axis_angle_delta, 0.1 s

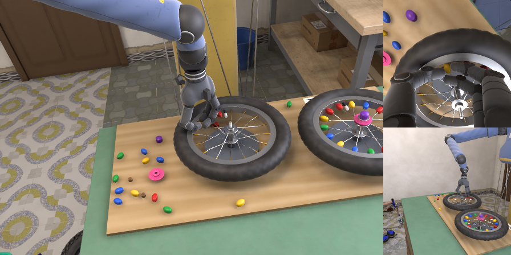R 583 -186 84, 2 0 -100, -49 87 -1, 2, tips 0 -15 159, 15 15 161, -15 3 158. Camera 1359 -313 789, -74 9 -67, 22 97 -11

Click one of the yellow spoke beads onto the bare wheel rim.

position: 0.0 0.0 0.2; gripper: 0.0; thumb: 0.0 0.5 -0.3; index: 0.0 -0.8 -0.3; middle: 0.0 0.1 0.0
